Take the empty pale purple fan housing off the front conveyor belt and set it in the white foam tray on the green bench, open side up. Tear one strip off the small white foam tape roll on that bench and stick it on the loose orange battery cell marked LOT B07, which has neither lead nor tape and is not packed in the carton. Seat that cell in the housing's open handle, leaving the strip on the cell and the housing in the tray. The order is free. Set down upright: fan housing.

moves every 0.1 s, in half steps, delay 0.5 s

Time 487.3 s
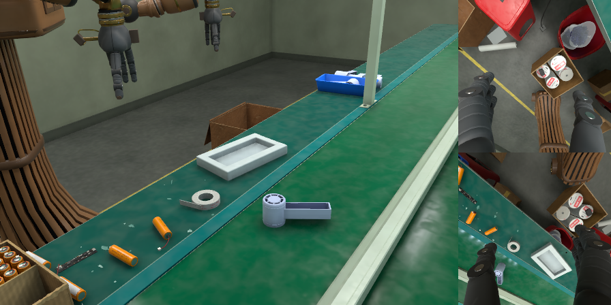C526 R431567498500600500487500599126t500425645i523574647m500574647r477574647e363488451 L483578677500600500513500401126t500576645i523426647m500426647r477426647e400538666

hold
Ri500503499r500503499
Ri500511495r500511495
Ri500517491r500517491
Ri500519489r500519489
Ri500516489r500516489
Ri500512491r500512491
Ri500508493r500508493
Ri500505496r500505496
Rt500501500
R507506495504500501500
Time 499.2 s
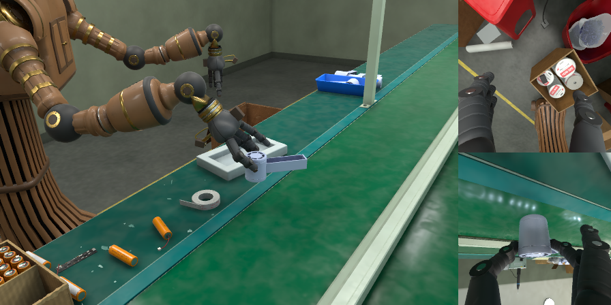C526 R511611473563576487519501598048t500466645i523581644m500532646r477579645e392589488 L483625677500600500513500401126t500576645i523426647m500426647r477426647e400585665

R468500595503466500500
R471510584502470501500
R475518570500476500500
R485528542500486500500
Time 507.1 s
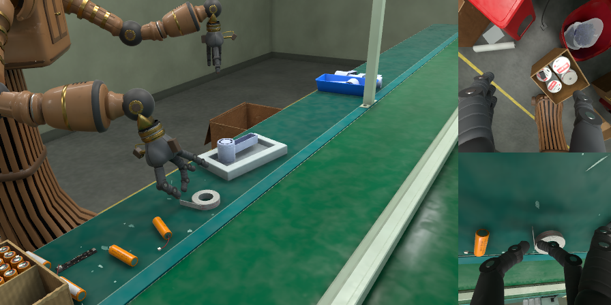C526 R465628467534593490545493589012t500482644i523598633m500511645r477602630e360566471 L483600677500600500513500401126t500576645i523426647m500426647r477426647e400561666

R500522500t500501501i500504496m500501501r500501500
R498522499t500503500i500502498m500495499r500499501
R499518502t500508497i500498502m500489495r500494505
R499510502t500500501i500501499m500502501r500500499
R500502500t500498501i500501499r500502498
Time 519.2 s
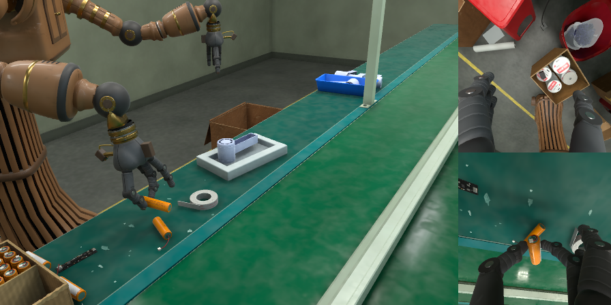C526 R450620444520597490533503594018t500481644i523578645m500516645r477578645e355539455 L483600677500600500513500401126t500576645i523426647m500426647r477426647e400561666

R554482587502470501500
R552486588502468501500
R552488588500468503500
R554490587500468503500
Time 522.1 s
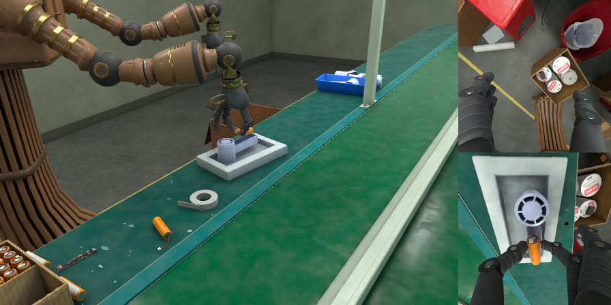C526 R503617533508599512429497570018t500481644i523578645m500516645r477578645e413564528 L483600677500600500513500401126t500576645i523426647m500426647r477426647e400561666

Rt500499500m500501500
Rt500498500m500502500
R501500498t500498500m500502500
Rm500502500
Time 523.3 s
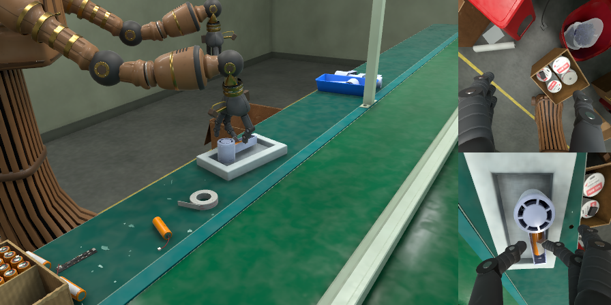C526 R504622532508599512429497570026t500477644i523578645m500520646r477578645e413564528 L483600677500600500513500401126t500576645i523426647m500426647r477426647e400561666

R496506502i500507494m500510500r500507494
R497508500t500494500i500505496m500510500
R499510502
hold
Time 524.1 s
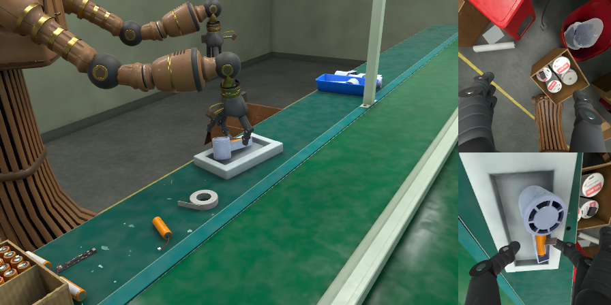C526 R502623534508599512429497570054t500466645i523601631m500538646r477601630e412566528 L483600677500600500513500401126t500576645i523426647m500426647r477426647e400561666

hold
R500484497t500498500m500499500
R498468499t500496500m500502500
R500452500
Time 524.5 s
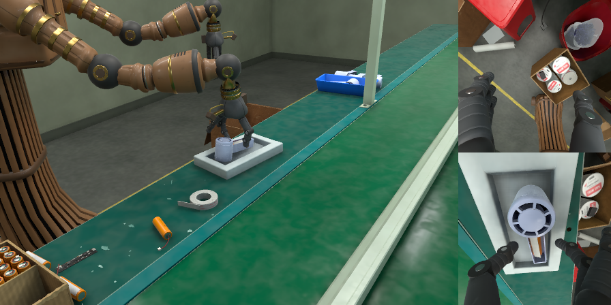C526 R502625534508599512429497570061t500463645i523603629m500541647r477602629e412566529 L483600677500600500513500401126t500576645i523426647m500426647r477426647e400561666

R499438502t500496500m500504500
R499426502t500497500
R498426499t500496500m500504500
R498430499
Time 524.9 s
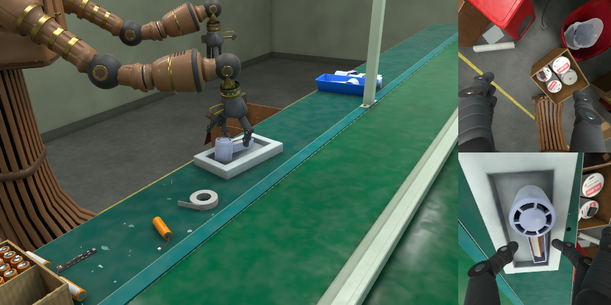C526 R502623534508599512429497570057t500463645i523603629m500537647r477602629e412566528 L483600677500600500513500401126t500576645i523426647m500426647r477426647e400561666

R500436500t500496500m500503500
R500450500
R500468500t500498500m500502500
R498484499
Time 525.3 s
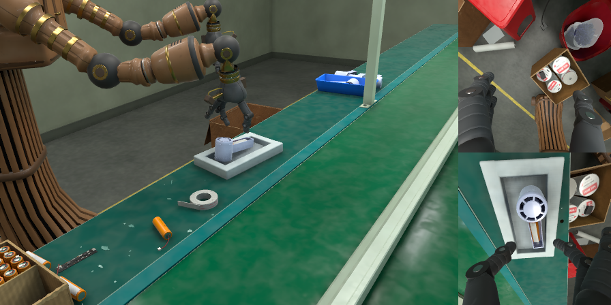C526 R502612534508599512429497570063t500459645i523603629m500539646r477602629e412565528 L483600677500600500513500401126t500576645i523426647m500426647r477426647e400561666

hold
hold
hold
hold
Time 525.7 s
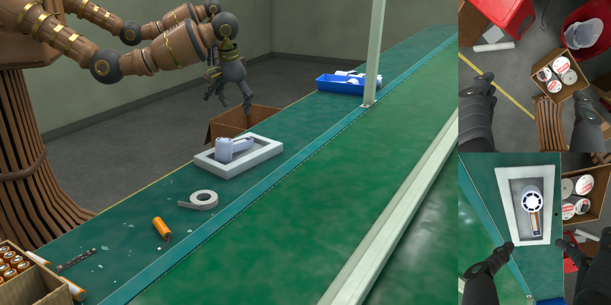C526 R502597534508599512429497570070t500456645i523603629m500543646r477602629e415562527 L483600677500600500513500401126t500576645i523426647m500426647r477426647e400561666

hold
hold
hold
hold
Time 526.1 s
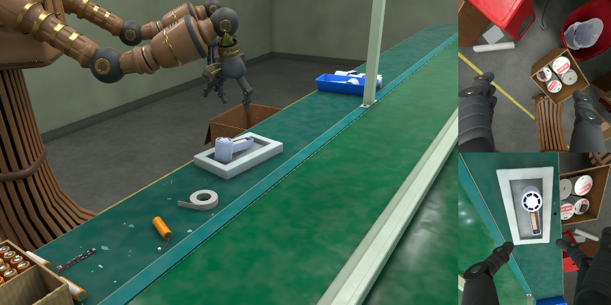C526 R502595534508599512429497570072t500455645i523603629m500544646r477602629e415561527 L483600677500600500513500401126t500576645i523426647m500426647r477426647e400561666

hold
hold
hold
hold
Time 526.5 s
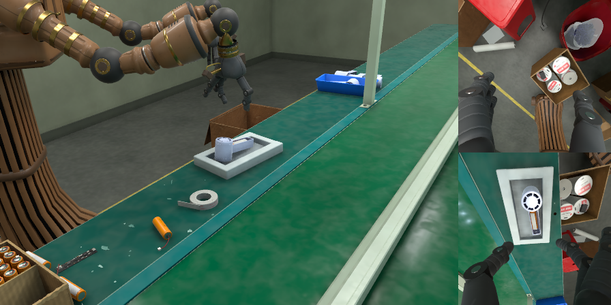C526 R502595534508599512429497570072t500455645i523603629m500544646r477602629e415561527 L483600677500600500513500401126t500576645i523426647m500426647r477426647e400561666

hold
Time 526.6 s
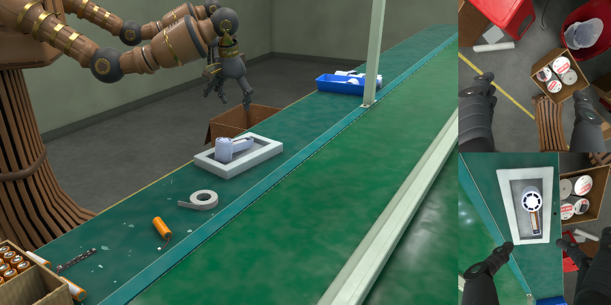C526 R502595534508599512429497570072t500455645i523603629m500544646r477602629e415561527 L483600677500600500513500401126t500576645i523426647m500426647r477426647e400561666

hold
hold
hold
hold
hold
hold
hold
R500498500
done
